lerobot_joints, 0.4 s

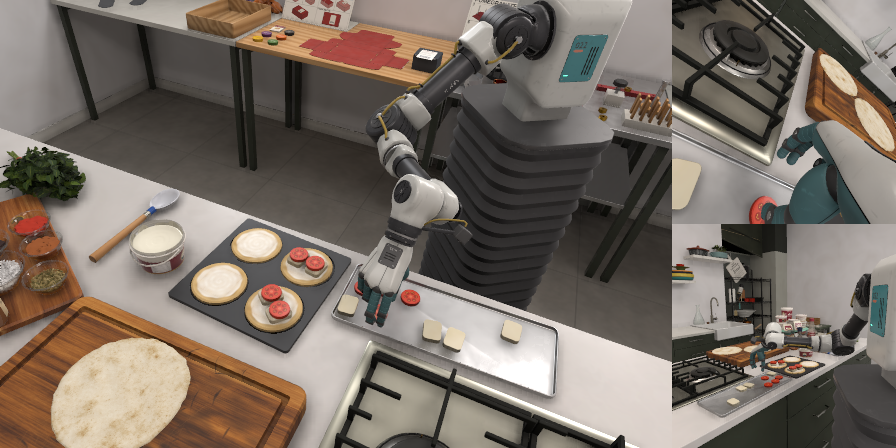R joints 2 49 95 21 -70 50, 438 -554 65, 0 -1 -100, 74 -68 0, 53, tips 15 13 124, 23 81 125, 6 81 125, -10 40 66, -22 39 60. Torso joints 449. Base. Camera 977 -815 758, -74 21 -64, 22 97 6
{"j1.pos": 1.7, "j2.pos": 49.2, "j3.pos": 95.2, "j4.pos": 21.1, "j5.pos": -70.2, "j6.pos": 50.2, "grip.pos": 55, "thumb_x.pos": 15.0, "thumb_y.pos": 12.5, "thumb_z.pos": 124.2, "index_x.pos": 23.4, "index_y.pos": 80.6, "index_z.pos": 125.5, "middle_x.pos": 6.4, "middle_y.pos": 80.9, "middle_z.pos": 125.3, "ring_x.pos": -9.8, "ring_y.pos": 39.9, "ring_z.pos": 65.6, "little_x.pos": -21.5, "little_y.pos": 39.2, "little_z.pos": 59.7, "t1.pos": 448.9, "forward.pos": 0.0, "left.pos": 0.0, "turn_left.pos": 0.0}

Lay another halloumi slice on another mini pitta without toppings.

{"j1.pos": 5.4, "j2.pos": 38.3, "j3.pos": 100.5, "j4.pos": 18.5, "j5.pos": -72.5, "j6.pos": 34.4, "grip.pos": 56, "thumb_x.pos": 15.1, "thumb_y.pos": 12.6, "thumb_z.pos": 124.2, "index_x.pos": 23.4, "index_y.pos": 80.0, "index_z.pos": 125.5, "middle_x.pos": 6.4, "middle_y.pos": 80.8, "middle_z.pos": 125.4, "ring_x.pos": -9.9, "ring_y.pos": 39.8, "ring_z.pos": 65.6, "little_x.pos": -21.3, "little_y.pos": 39.2, "little_z.pos": 59.8, "t1.pos": 448.9, "forward.pos": 0.0, "left.pos": 0.1, "turn_left.pos": 0.0}
